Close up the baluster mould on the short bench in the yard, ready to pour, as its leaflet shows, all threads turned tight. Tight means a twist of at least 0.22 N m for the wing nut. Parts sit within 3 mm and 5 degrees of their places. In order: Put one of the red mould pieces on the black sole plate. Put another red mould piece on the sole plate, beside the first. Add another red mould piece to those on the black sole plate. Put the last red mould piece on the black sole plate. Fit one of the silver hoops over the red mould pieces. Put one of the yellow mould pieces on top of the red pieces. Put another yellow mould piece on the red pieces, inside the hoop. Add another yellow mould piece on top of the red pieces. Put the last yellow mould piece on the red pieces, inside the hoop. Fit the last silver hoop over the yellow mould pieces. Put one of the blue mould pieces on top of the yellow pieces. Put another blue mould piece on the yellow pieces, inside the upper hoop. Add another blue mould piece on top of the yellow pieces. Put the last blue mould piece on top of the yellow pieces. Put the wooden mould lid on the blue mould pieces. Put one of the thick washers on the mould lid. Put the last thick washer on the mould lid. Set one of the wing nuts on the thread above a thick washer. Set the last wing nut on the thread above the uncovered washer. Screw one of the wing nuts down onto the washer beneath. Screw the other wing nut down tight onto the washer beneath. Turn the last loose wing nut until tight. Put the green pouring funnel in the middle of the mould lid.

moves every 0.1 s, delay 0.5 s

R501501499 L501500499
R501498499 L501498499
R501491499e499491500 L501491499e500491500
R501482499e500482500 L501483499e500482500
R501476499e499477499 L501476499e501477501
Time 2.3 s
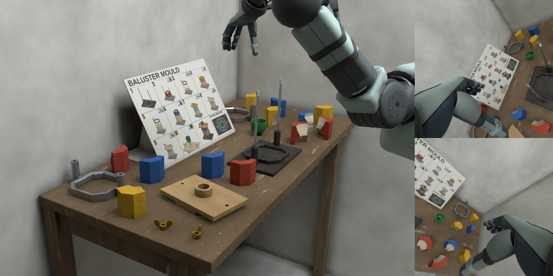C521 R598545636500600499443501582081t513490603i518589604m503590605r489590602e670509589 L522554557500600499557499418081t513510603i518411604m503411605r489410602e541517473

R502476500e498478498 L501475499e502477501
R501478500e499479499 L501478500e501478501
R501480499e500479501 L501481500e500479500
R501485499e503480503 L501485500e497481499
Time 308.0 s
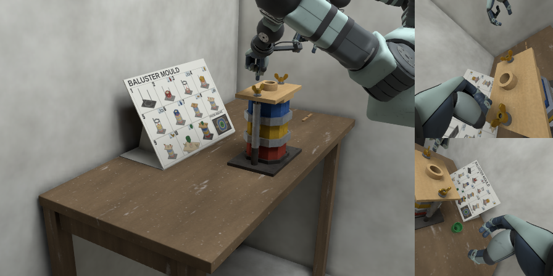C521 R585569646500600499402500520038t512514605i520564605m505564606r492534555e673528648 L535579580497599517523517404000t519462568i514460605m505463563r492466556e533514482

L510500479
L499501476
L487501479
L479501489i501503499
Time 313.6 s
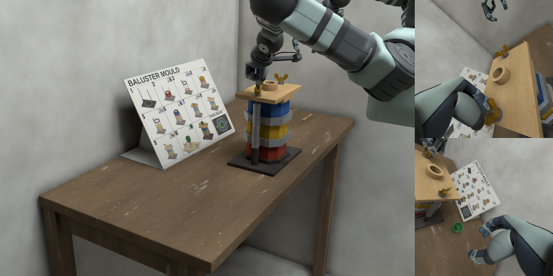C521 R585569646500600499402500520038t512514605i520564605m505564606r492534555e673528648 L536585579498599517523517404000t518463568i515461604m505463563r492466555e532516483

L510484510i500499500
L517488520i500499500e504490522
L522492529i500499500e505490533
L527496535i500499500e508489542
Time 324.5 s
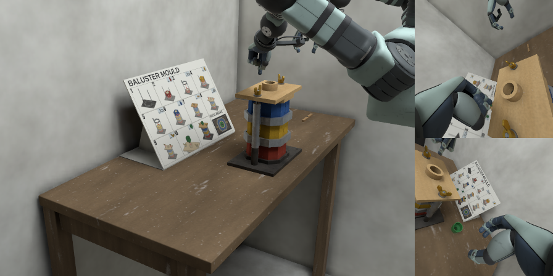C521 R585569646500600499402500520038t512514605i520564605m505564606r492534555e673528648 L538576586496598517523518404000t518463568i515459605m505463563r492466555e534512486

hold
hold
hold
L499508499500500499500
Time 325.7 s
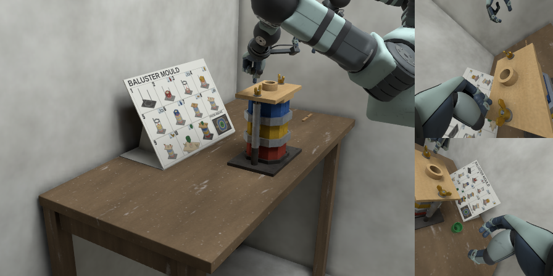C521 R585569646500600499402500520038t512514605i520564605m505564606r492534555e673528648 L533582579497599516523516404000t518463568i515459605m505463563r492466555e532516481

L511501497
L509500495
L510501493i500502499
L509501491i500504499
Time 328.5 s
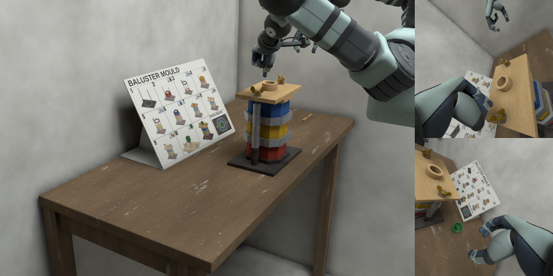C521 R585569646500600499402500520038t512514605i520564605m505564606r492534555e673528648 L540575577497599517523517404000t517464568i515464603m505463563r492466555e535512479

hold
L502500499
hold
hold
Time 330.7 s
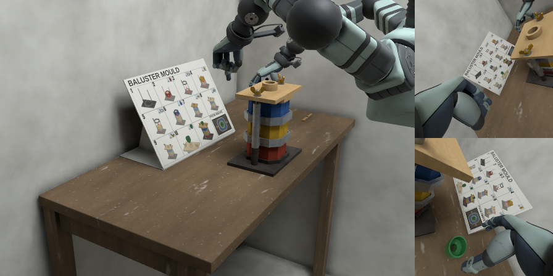C521 R550611648497600499400497505076t512495604i520583605m505584605r492534555e641533652 L511568531499600502558502419000t518463568i514459604m505463563r492466555e544522447

R501504500
L501500499
R501502499
hold
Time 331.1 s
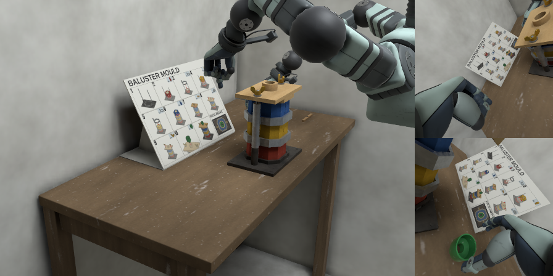C521 R549623648497600499400497503076t512495604i520583605m505584605r492534555e635539652 L507570524500600500562500422000t518463568i514459604m505463563r492466555e545527443

hold
R501500500
hold
R501502500
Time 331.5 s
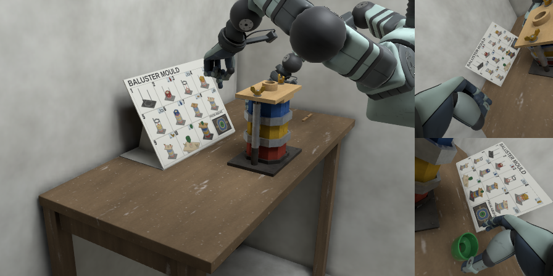C521 R549625648496600500400496503076t512495604i520583605m505584605r492534555e635540653 L507570524500600500562500422000t518463568i514459604m505463563r492466555e545527443

R500509501
R499516503 L501501500
R498521502e495515501
R500523501t500503500i500498500m500499500e495516501
R501520500t500502500i500499500m501500500
R501515500t500506501i500497501m500497500
R501509499t500502500i500498500m500499500
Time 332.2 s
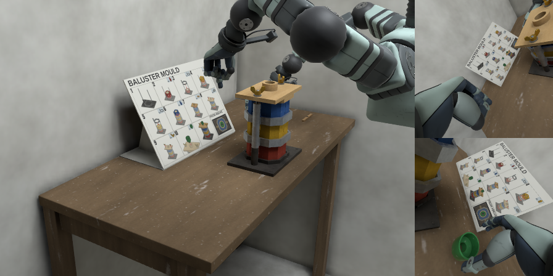C521 R549626648496600500400496504076t512495604i520583605m505584605r492534555e634541653 L507570524500600500562500422000t518463568i514459604m505463563r492466555e545527443

Rt500504500i500495500m500496500
Rt500506500i500493500m500493500
Rt500509500i500491500m500490500
Rt500504500i500496500m500489500
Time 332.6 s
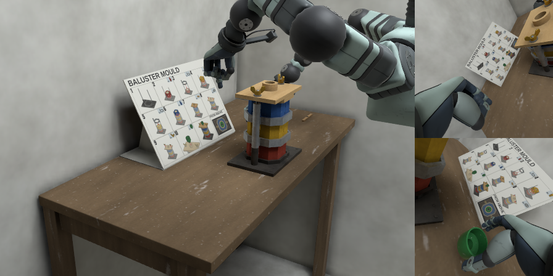C521 R548635649496600500400497504073t512497604i520582605m505584605r492534555e632547653 L507570524500600500562500422000t518463568i514459604m505463563r492466555e545527443

Rt500503500i500496500m500495500
Rt500500499i500501500m500500499
Rt500507500i500498500m500499500
Rt500513500i500496500m500496500r500500497
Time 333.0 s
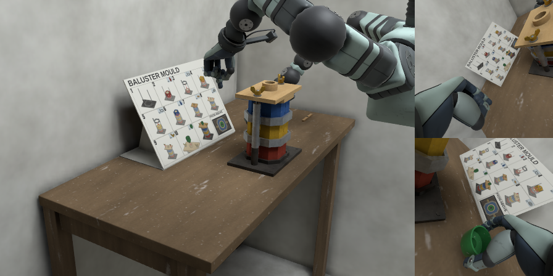C521 R548637649496600500400496503064t513502605i520577605m505579605r492534555e631548653 L507570524500600500562500422000t518463568i514459604m505463563r492466555e545527443

R500499500t501515500i500493500m500493500
R500494500m500492499
R501487500t501514499i499491500m500491499r500500498
R501477500r500500498
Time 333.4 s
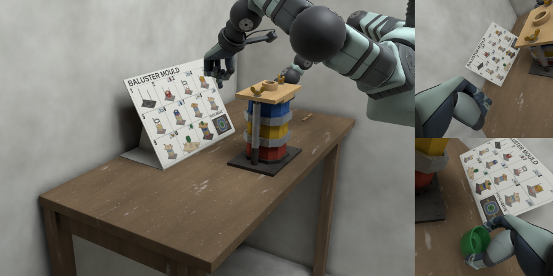C521 R548637649496600500400496504055t513505605i520572606m505572605r492534555e631548653 L507570524500600500562500422000t518463568i514459604m505463563r492466555e545527443

R501468499r500500498
R501459499r500500498
R501452500
R501445500r500501498e513476497
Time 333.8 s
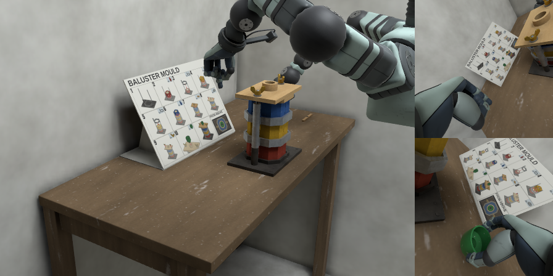C521 R548636649496600500400496504052t513508605i520572606m505572606r492534552e631547653 L507570524500600500562500422000t518463568i514459604m505463563r492466555e545527443

R501440499
R502438499
R501438498r500501499
R501440493
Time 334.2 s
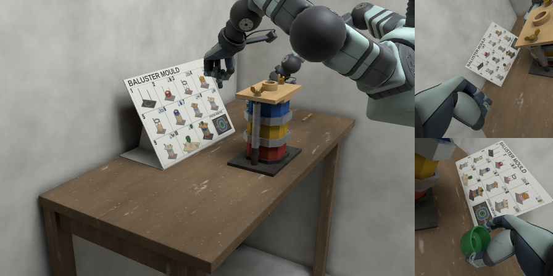C521 R548623649496600500400496504052t513507605i520572606m505572606r492534550e635540653 L507570524500600500562500422000t518463568i514459604m505463563r492466555e545527443

R501441486
R501446475
R501454463e498477486
R501466452e495480487
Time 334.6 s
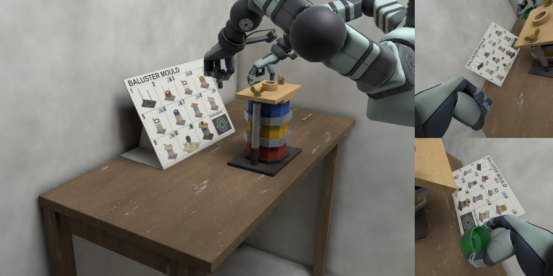C521 R548598649496600499400496504052t513507605i520572606m505572606r492535548e641529651 L507570524500600500562500422000t518463568i514459604m505463563r492466555e545527443

R501479444
R501490440
R502498439
R502502442500499500500
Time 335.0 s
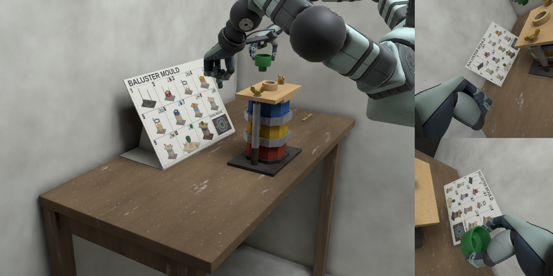C521 R548573643496600499400496503052t513507605i520572606m505572606r492536548e643517645 L507570524500600500562500422000t518463568i514459604m505463563r492466555e545527443

R501505448
R501509458
R501513468
R502515482e487502496
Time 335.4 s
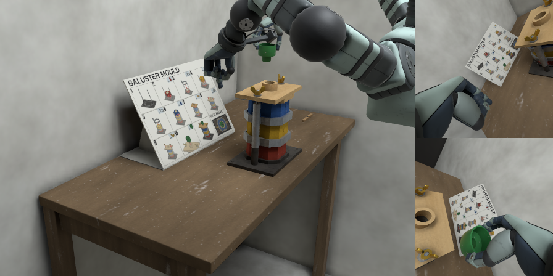C521 R548562621496600500400496504052t513507605i520572606m505572606r492536548e640508639 L507570524500600500562500422000t518463568i514459604m505463563r492466555e545527443

R502515494
R502510500
hold
hold
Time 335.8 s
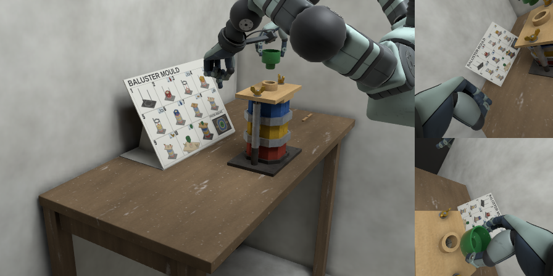C521 R548564599496600500400496503052t513507605i520572606m505572606r492536548e633502632 L507570524500600500562500422000t518463568i514459604m505463563r492466555e545527443

hold
hold
hold
hold
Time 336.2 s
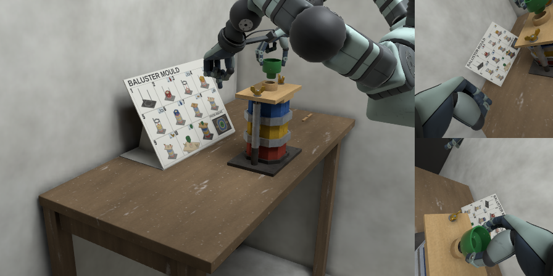C521 R548569594496600500400496503052t513507605i520572606m505572606r492536548e629503631 L507570524500600500562500422000t518463568i514459604m505463563r492466555e545527443

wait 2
R500504500500500499500
R499508501499500499500t499514498
R499508501
R500506500
R501506500
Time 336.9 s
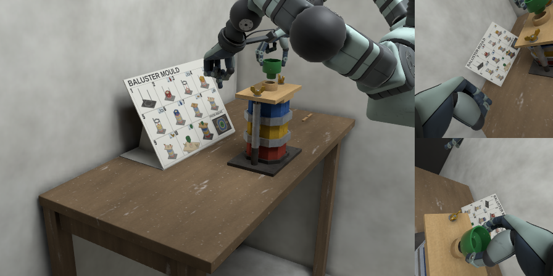C521 R549569594496600500400496503052t513507605i520572606m505572606r492536548e629503631 L507570524500600500562500422000t518463568i514459604m505463563r492466555e545527443

R502506500t501515499i500493499
R502505500
R501505500
R501505500
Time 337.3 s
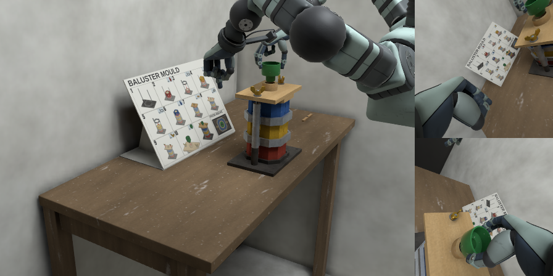C521 R548572595497600499400497503052t512507604i520571606m505571606r492536548e628504632 L507570524500600500562500422000t518463568i514459604m505463563r492466555e545527443

R501505500
Rt503515499
R502505500
R502505500
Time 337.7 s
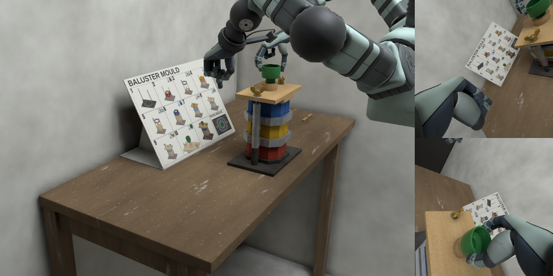C521 R548574594497600499400497503052t511507604i520571605m505571606r492536548e627505632 L507570524500600500562500422000t518463568i514459604m505463563r492466555e545527443

hold
hold
R502501500
R502496500
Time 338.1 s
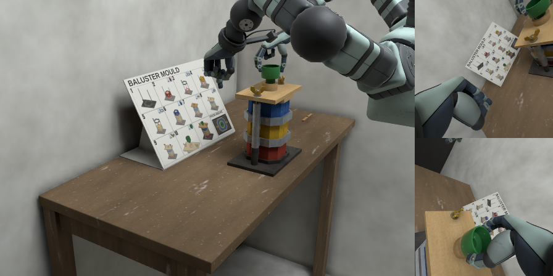C521 R548574594497600499400497503052t512507604i520571605m505571606r492536548e627505632 L507570524500600500562500422000t518463568i514459604m505463563r492466555e545527443

R501493500
R501491500
hold
hold
hold
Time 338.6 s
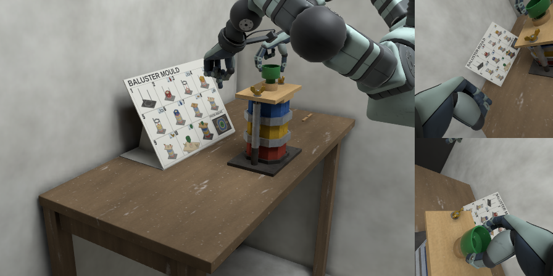C521 R548574594497600499400497503052t513507604i520571605m505571606r492536548e627505632 L507570524500600500562500422000t518463568i514459604m505463563r492466555e545527443

hold
hold
R502500499
hold
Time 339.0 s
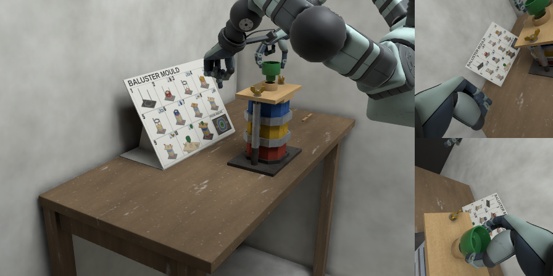C521 R548571594497600499400497503052t513507604i520571605m505571606r492536548e628504631 L507570524500600500562500422000t518463568i514459604m505463563r492466555e545527443

hold
R501501500502500500500
R501501500503500501500
R501502499503500501500
R501504499
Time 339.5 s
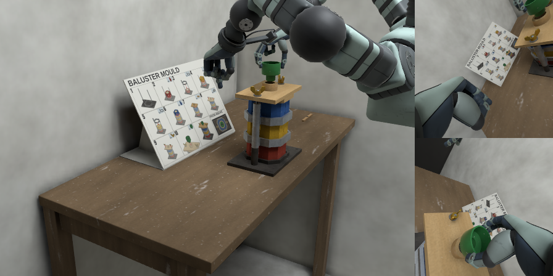C521 R548571594497600499400497503052t513507604i520571605m505571606r492536548e628504631 L507570524500600500562500422000t518463568i514459604m505463563r492466555e545527443

R501506500
R501506500
R501505500
R502505500
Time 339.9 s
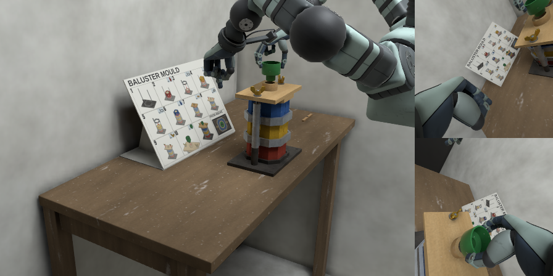C521 R548571595497600500400497503052t513507604i520571605m505571606r492536548e628503631 L507570524500600500562500422000t518463568i514459604m505463563r492466555e545527443

R502505499t500515499i499493500m500493498
R501505500
R501504500
hold
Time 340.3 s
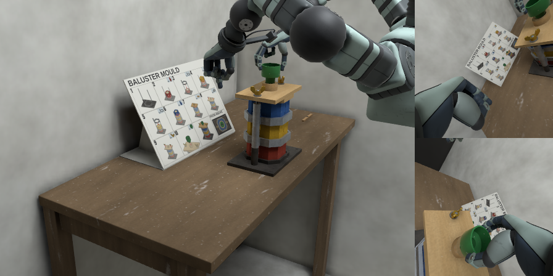C521 R548573594496600502400496503052t513507604i520571605m505571606r492536548e627503630 L507570524500600500562500422000t518463568i514459604m505463563r492466555e545527443

hold
hold
R501501500499500500500
R501501500497500500500
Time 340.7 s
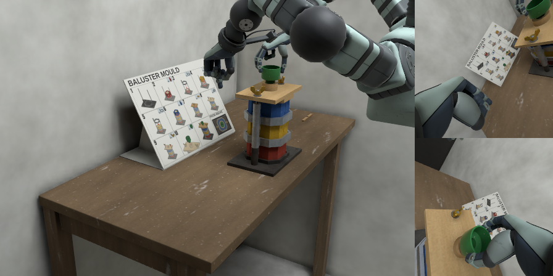C521 R548575594496600502400496503052t513507604i520571605m505571605r492536548e626504631 L507570524500600500562500422000t518463568i514459604m505463563r492466555e545527443

R501503501
R501506501
R501507500499500500500
R501507499t500511499i499495500m500495499
Rt500504500i500498500m500498500
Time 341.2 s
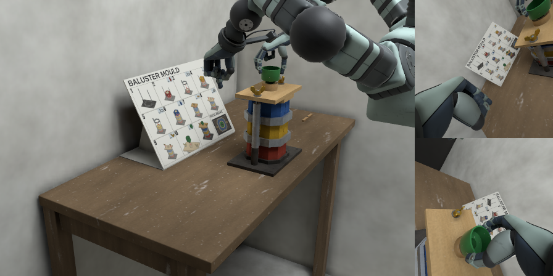C521 R548575594496600502400496503052t513507604i520571605m505571605r492536548e626504631 L507570524500600500562500422000t518463568i514459604m505463563r492466555e545527443

R502502500t500499500i500501500m500501500
hold
Rt500499500i500501500m500501500
Rt500499500i500501500m500501500
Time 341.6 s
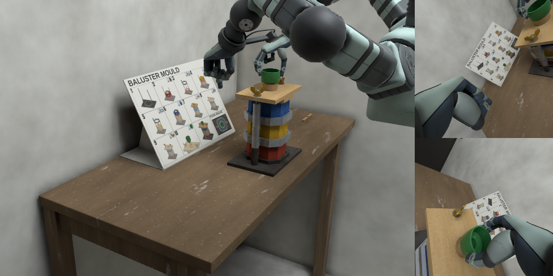C521 R548578595497600499400497503052t513507604i520571605m505571605r492536548e626506632 L507570524500600500562500422000t518463568i514459604m505463563r492466555e545527443

Rt500497500i500503500m500503500
Rt500494500i500506500m500506500r500499502
Rt500491500i500509500m500509500r500499504
Rr500498505
Rr500499505
Rr500499504
hold
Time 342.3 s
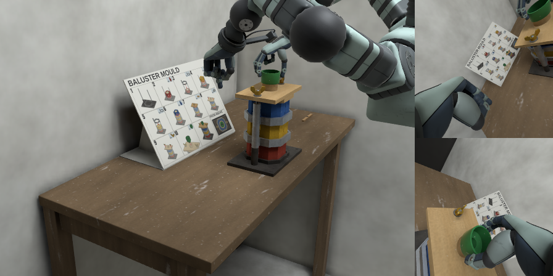C521 R548578595497600499400497503057t513504604i520574605m505574605r492536548e626506633 L507570524500600500562500422000t518463568i514459604m505463563r492466555e545527443

hold
hold
hold
R501490500
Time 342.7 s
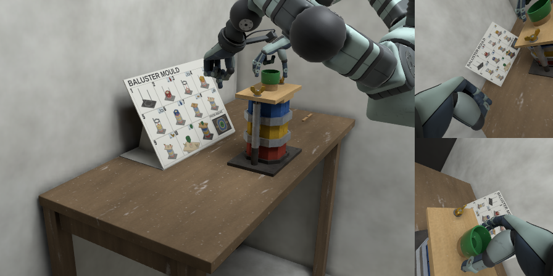C521 R548578595497600499400497503075t513495604i520583605m505582605r492534553e626506633 L507570524500600500562500422000t518463568i514459604m505463563r492466555e545527443

R502479500t500499500i500501500m500502500
R507468501t500496499i500505499m500505500e515491497
R514463502t500495499i500506499m500507500e522490499
R524466505e530491502
R532474507e535495505
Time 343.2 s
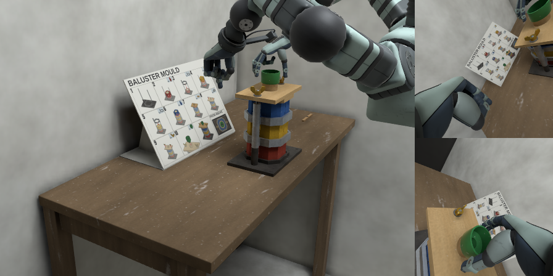C521 R548578595497600499400497503075t513495604i520583605m505583605r492533555e626506633 L507570524500600500562500422000t518463568i514459604m505463563r492466555e545527443

R532483507t500499500e532500506
R526490506e524502505
R514496503
R505499501
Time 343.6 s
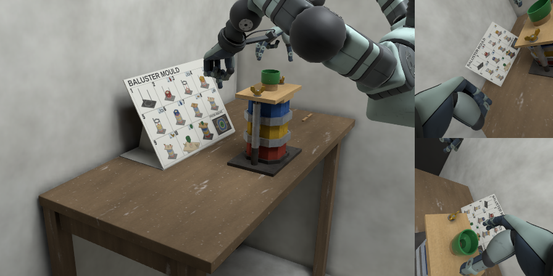C521 R550566595497600499400497503081t513492604i520587605m505587605r492533555e632502632 L507570524500600500562500422000t518463568i514459604m505463563r492466555e545527443

hold
hold
Li500502500
Lt500500507i499495502m500500504r500500501
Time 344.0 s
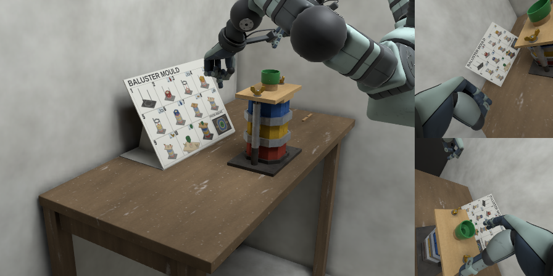C521 R563557598496600499400496503081t513489603i520589604m505590605r492533555e645501634 L507570524500600500562500422000t518463568i514459604m505463563r492466555e545527443

Lt498507524i499478504m499499517r500501511
Lt496528535i501462502m498481535r498491533
Lt496543528i503463499m499454537r497461545
Lt497539513i504473496m499455524r496446534
Lt499525501i503484496m500467508r499453513
